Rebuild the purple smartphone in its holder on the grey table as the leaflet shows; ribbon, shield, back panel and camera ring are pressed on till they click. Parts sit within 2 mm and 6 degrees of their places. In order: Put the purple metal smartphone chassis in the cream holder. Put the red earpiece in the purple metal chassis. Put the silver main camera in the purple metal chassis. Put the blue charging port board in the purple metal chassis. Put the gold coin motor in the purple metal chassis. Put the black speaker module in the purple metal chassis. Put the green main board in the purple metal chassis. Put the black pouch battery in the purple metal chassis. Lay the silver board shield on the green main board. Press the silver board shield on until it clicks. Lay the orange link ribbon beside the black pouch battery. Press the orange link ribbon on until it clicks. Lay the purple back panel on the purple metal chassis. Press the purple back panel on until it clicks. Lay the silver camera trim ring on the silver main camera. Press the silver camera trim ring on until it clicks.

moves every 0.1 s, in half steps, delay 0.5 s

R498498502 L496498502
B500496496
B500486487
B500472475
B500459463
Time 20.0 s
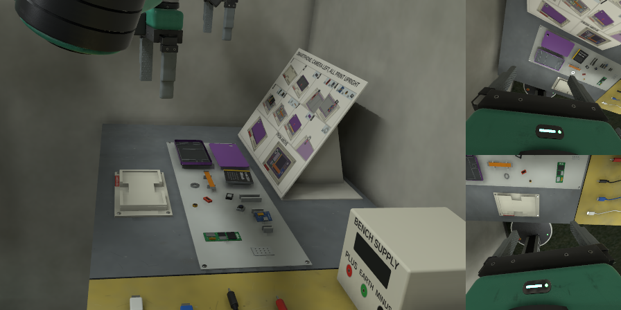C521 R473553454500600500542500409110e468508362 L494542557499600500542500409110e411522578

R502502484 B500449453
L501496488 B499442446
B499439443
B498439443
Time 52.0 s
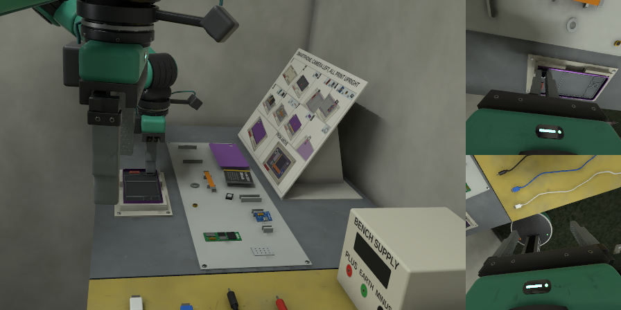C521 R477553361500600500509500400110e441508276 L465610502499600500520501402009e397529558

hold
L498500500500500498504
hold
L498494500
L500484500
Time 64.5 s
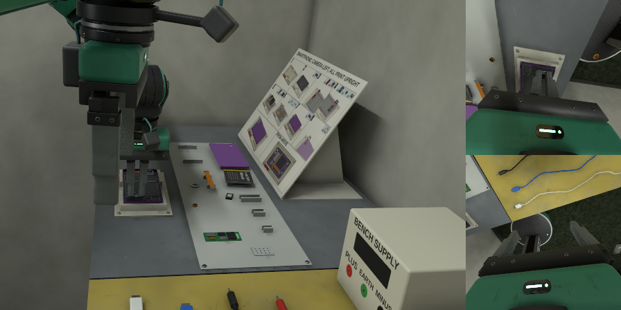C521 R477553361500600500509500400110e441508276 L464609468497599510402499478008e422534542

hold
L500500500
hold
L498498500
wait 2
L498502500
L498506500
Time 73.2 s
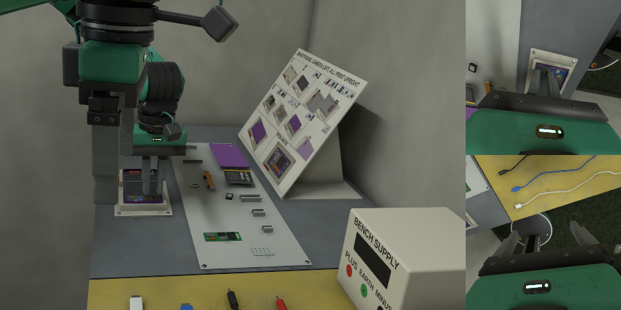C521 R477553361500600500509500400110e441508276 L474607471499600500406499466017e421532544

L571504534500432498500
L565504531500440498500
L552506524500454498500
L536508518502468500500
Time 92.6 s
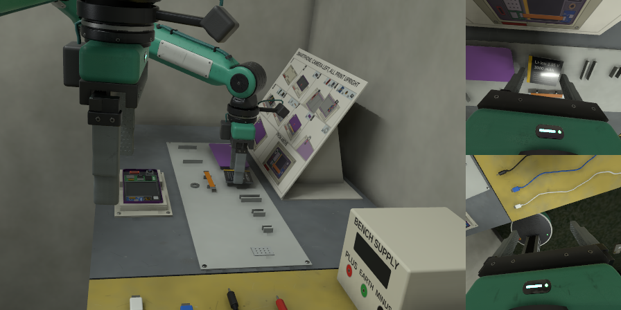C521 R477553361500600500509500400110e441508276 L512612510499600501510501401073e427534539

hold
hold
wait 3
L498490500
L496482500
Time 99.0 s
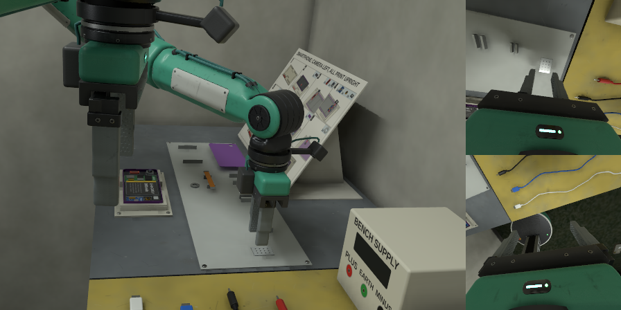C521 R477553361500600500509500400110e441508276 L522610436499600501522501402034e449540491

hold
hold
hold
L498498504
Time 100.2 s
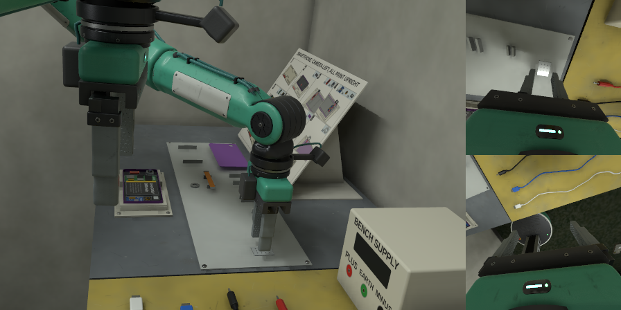C521 R477553361500600500509500400110e441508276 L522611436499600501522501402034e449541491

L498508502
L498502504
L498500502
hold
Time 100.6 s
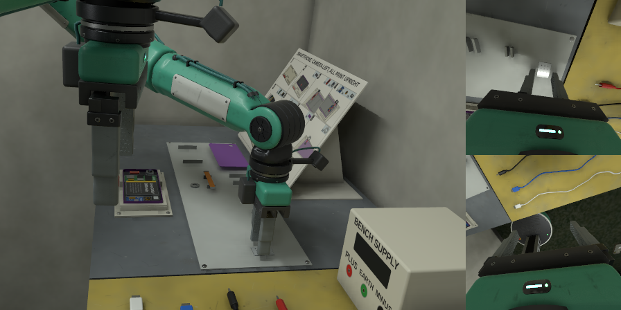C521 R477553361500600500509500400110e441508276 L522614436499600501522501402034e449541490

hold
L498500502500500500490
hold
hold
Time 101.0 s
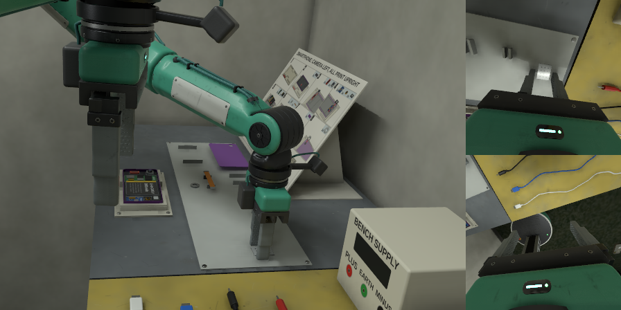C521 R477553361500600500509500400110e441508276 L522615436499600501522501402034e449541490

hold
hold
hold
L498492502
L496486504
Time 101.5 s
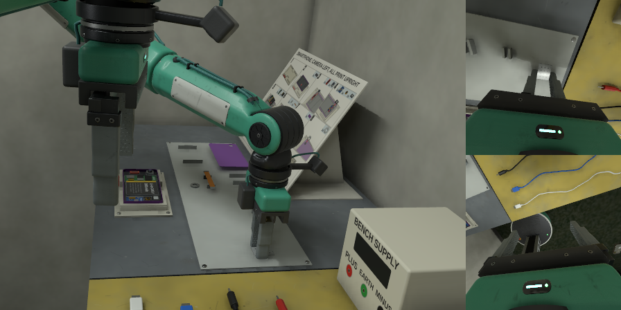C521 R477553361500600500509500400110e441508276 L522615436499600500522501402026e449541490

L489476509
L480470520
L464470534
L450476549
L437482561
L428486568
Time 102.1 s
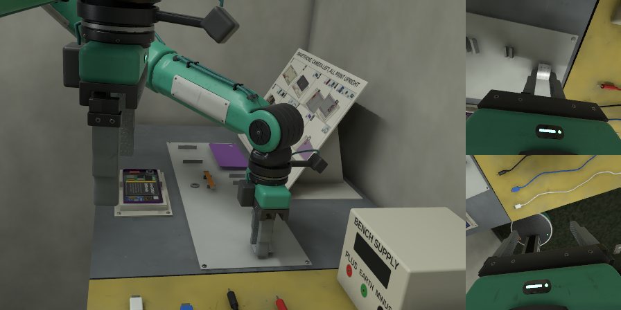C521 R477553361500600500509500400110e441508276 L521612437499600501522501402026e449541492

L424490572
L423492574
L423494574e440494584
L421496574e439488582
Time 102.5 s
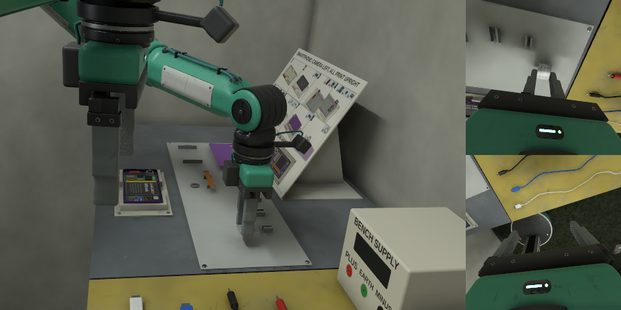C521 R477553361500600500509500400110e441508276 L510607448500600501522501402026e442543506

L421498574e435486577
L423498574e433484573
L423500574e432478571
L424502572e432474567
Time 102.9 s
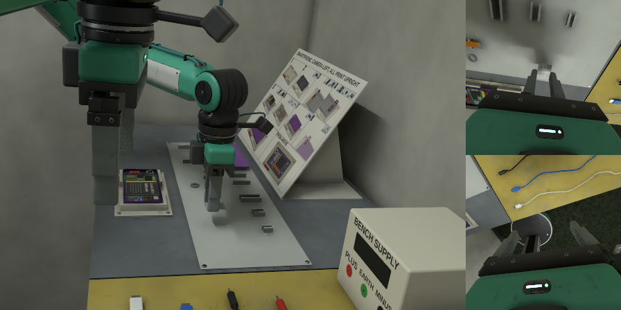C521 R477553361500600500509500400110e441508275 L496606461500600501522501402026e429544525

L428502566e435470561
L437502559
L448504549
L458506538
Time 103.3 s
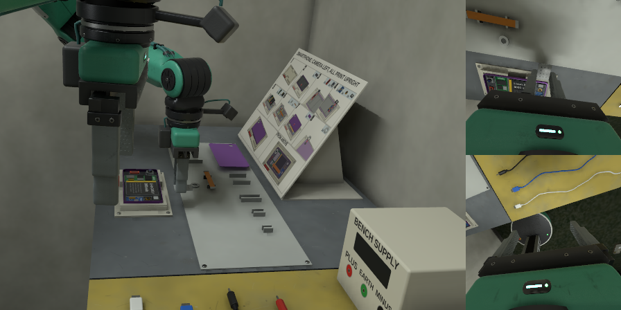C521 R477553361500600500509500400110e441508276 L480606477500600501522501402026e414540541

L469506529
L478506520
L487508511
L496508504
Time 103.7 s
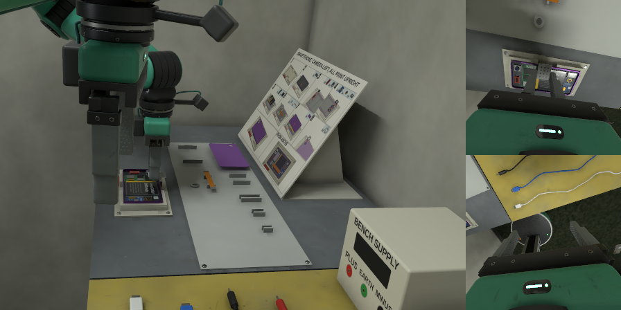C521 R477553361500600500509500400110e441508276 L466606489500600500521501402026e402534553

L498506500
hold
L498500500
hold
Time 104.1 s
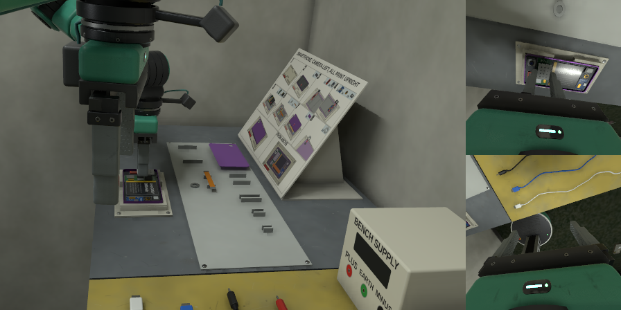C521 R477553361500600500509500400110e441508276 L462608494499600501521501402026e397531556

hold
hold
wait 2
L498498498
hold
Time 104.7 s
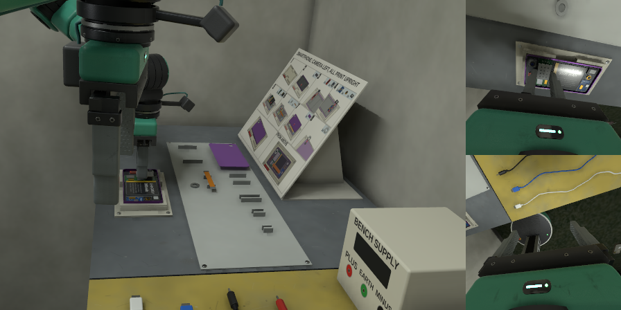C521 R477553361500600500509500400110e441508276 L462609494499600501522501402026e397532556

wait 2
L500502500
L500504500
L498504500
L498504498
hold
L498500500
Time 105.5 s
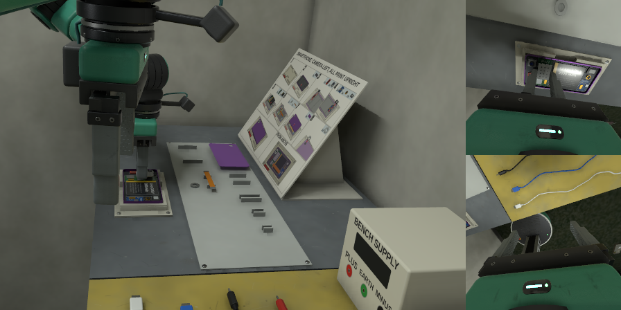C521 R477553361500600500509500400110e441508276 L462610494499600501522501402026e397532556

hold
hold
hold
L498500500500500500503
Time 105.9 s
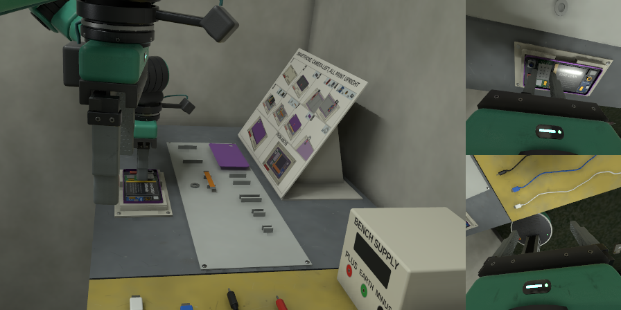C521 R477553361500600500509500400110e441508276 L462611494499600501522501402026e397533555

hold
L498498500
L498494500
L502492500
L508494503
L510498501498500500477
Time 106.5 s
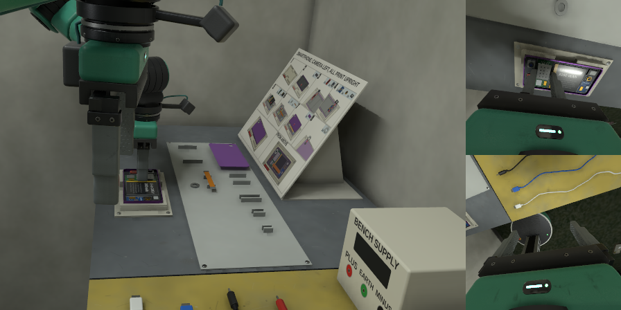C521 R477553361500600500509500400110e441508276 L462611494499600501521501402029e397533555

L506502501
L502506500
L498510500
L498514500
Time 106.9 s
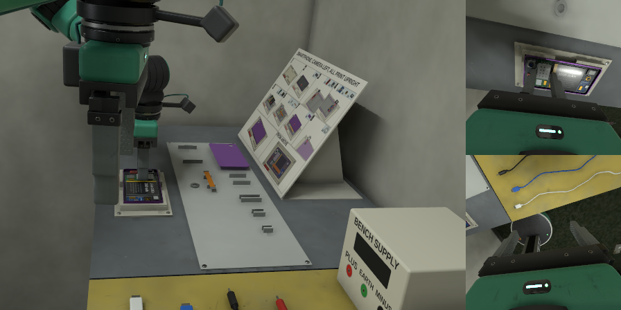C521 R477553361500600500509500400110e441508276 L463610494499600501522501402029e397532555

L498518500
L498518500
L498518500500500500500
hold
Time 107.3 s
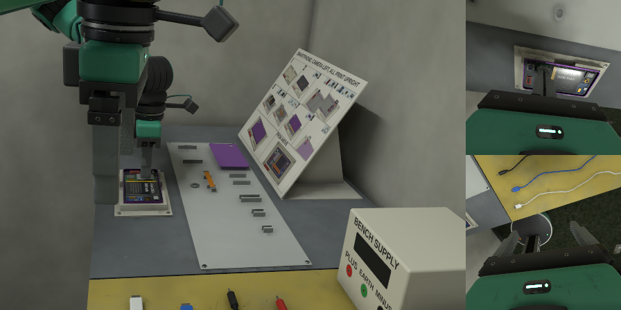C521 R476553361500600500509500400110e441508276 L464610494499600500522500402003e398533555

hold
L498510500
L500500500
L506484503
L519470506500500498537
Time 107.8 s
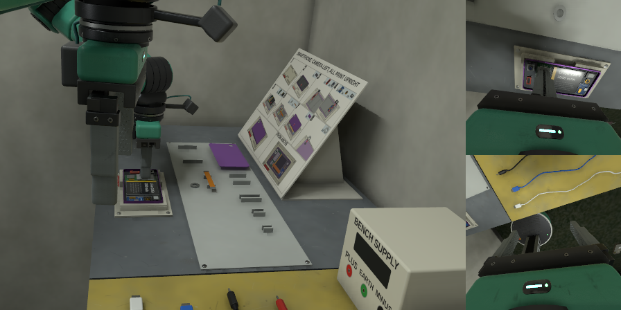C521 R476553361500600500509500400110e441508276 L464611494499600500522500402003e398533555

L545468513
L568478518500500500540
L586488522500500500540
L592496524500500500540
L586500524500500500530e555502474
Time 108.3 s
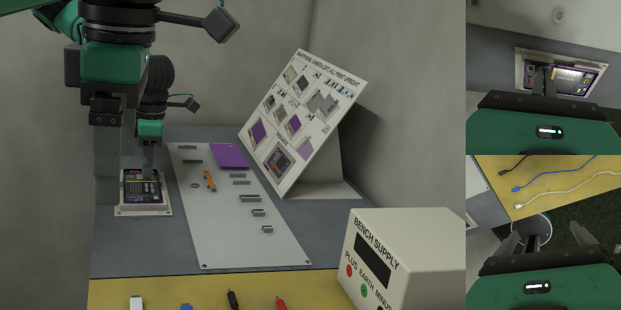C521 R477553361500600500509500400110e441508276 L466608495499600500521500402008e399532555

L572504520
L557506516
L539508510
L521510506
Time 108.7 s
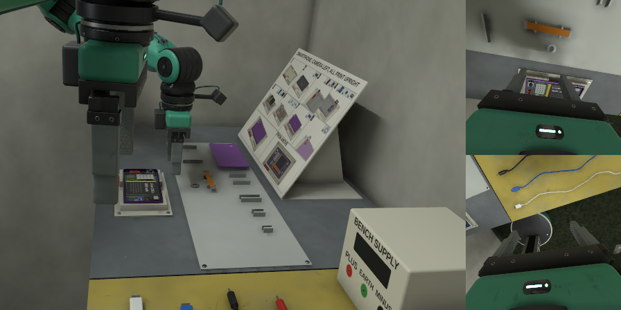C521 R477553361500600500509500400110e441508276 L483605499499600500522500402089e408533551

L508512503
hold
L498502500
hold
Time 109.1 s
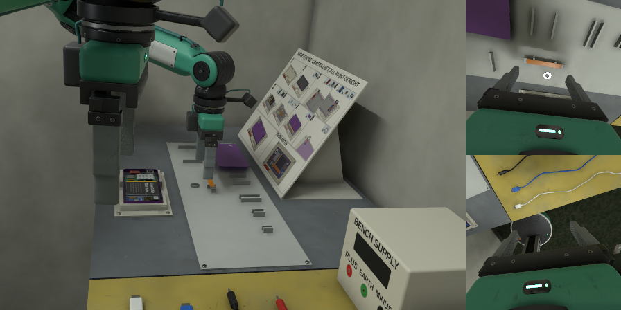C521 R477553361500600500509500400110e441508276 L497607503499600500522500402100e416533547

hold
hold
L498504500
L498508500
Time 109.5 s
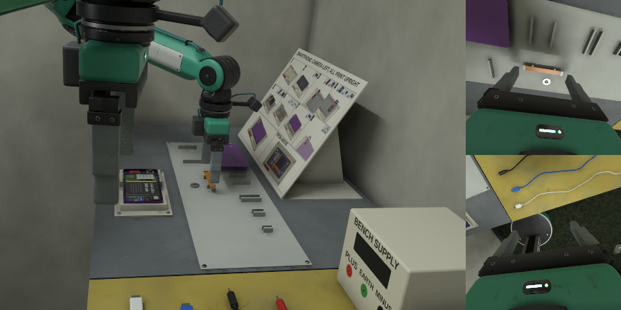C521 R477553361500600500509500400110e441508276 L497608503499600500522500402100e417534546

L498514500
L500516500
L500514500
L498508500
L498504500
hold
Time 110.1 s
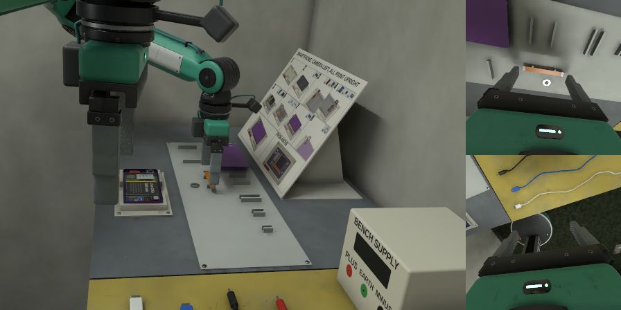C521 R477553361500600500509500400110e441508276 L497610503499600500522500402100e417535545

hold
L498498502500498498492
hold
L498500500500500500500
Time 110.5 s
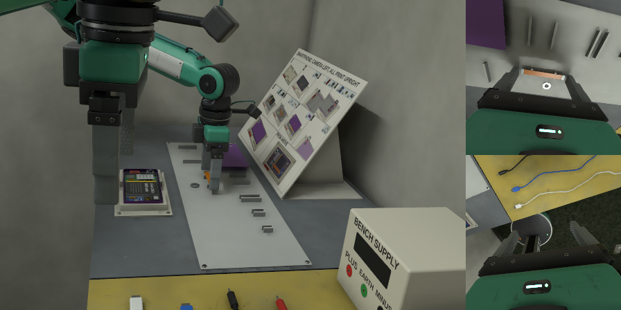C521 R477553361500600500509500400110e441508276 L497613503499600500522500402100e417536544

hold
hold
L498492500
L496484500
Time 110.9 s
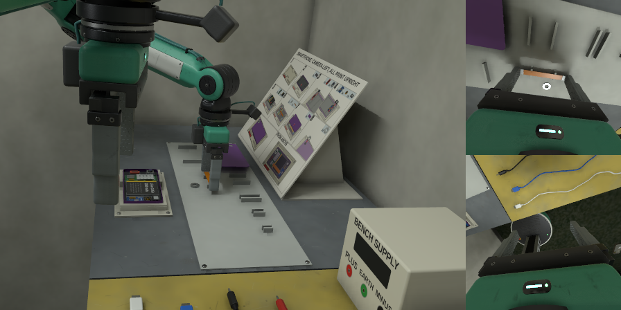C521 R477553361500600500509500400110e441508276 L497613503500600500522500403093e417536544

L485474492
L470470483
L451474470
L434480460
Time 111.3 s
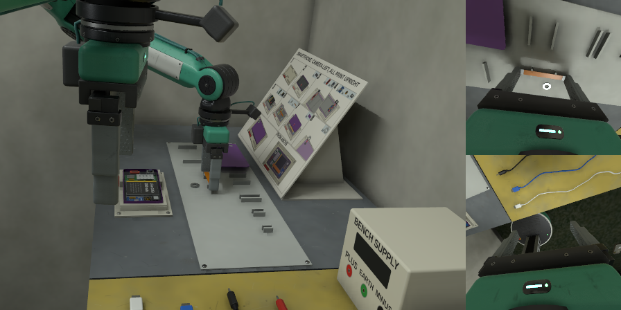C521 R477553361500600500509500400110e441508276 L497613503499600500522500402094e417536544

L417488450
L410492444e468504513
L409498446e471504509
L415502448
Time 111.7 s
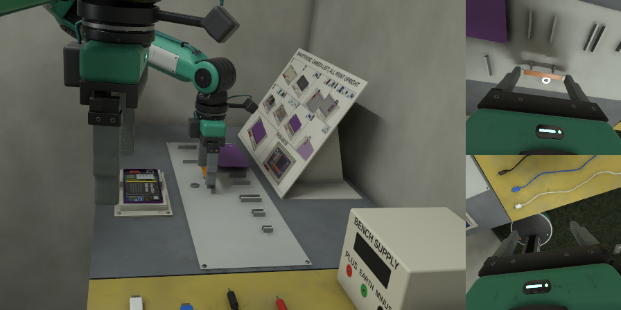C521 R477553361500600500509500400110e441508276 L492607500500600500522500402094e414534547

L428504456
L441506465500502500500
L457506475
L470508483
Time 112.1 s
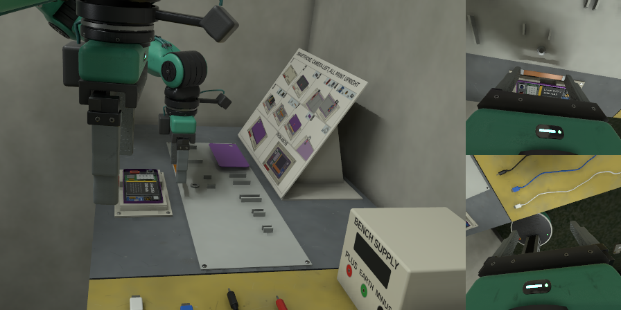C521 R477553361500600500509500400110e441508276 L474606489500600500522500402094e406535550

L483510490
L492510495
hold
L498502500
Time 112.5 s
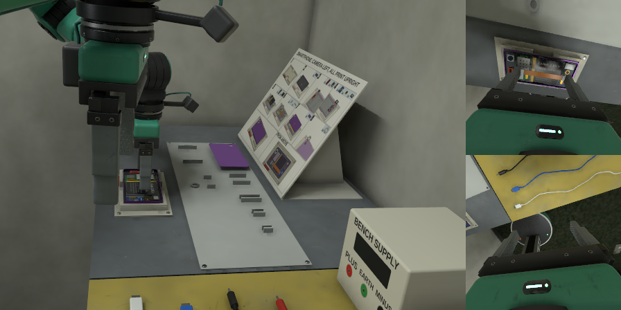C521 R477553361500600500509500400110e441508276 L462607481500600501521500402094e401537550

hold
hold
hold
L500502502
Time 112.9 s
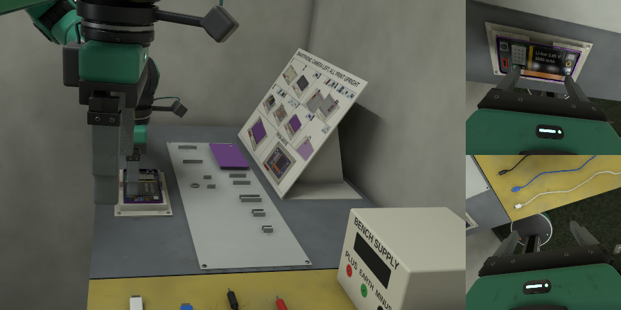C521 R477553361500600500509500400110e441508276 L459609479500600501521501402094e401539549

L500506502500500502500
L498506502
L498504500
hold
hold
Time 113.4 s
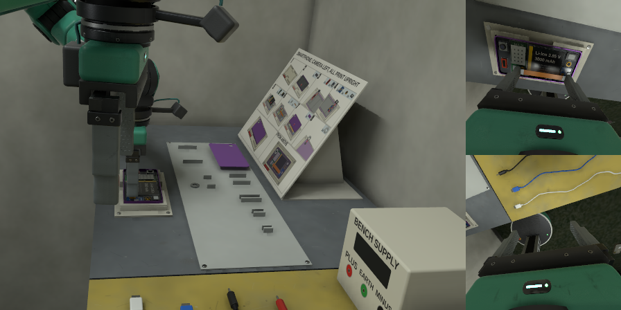C521 R477553361500600500509500400110e441508276 L459610480500600500521500402094e401539549

L498500500
hold
hold
L498500500500500500503
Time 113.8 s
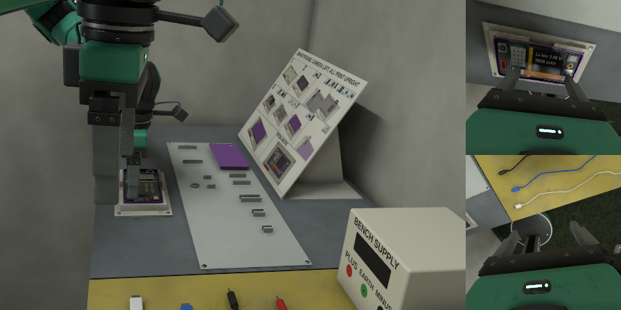C521 R477553361500600500509500400110e441508276 L459611480499600500521501402094e401539549

hold
L498496500
L498492500
L500492500
L500494500500500498500
L500498500500500498481
L498502502
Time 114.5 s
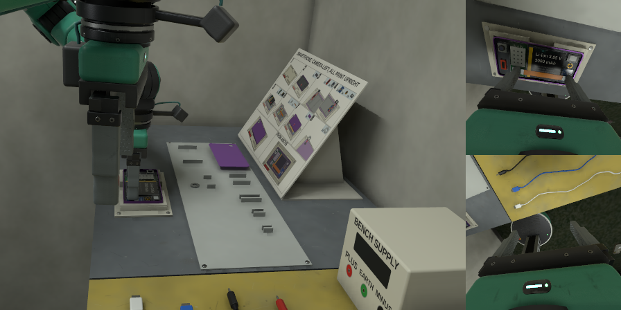C521 R477553361500600500509500400110e441508276 L459611480499600500521501402097e401539549

L498506502
L498510500
L498512500
L498516500
